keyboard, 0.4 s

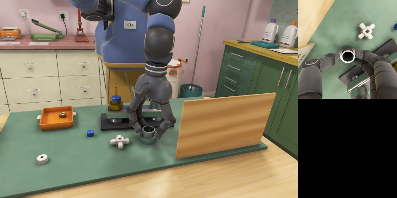R 25 355 570, -3 100 2, -83 -4 55, 42, tips 0 -33 176, 15 31 178, -15 31 178. Base. Camera 410, 3 41 91, 100 -6 0

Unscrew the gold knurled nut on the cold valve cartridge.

> r6 z3
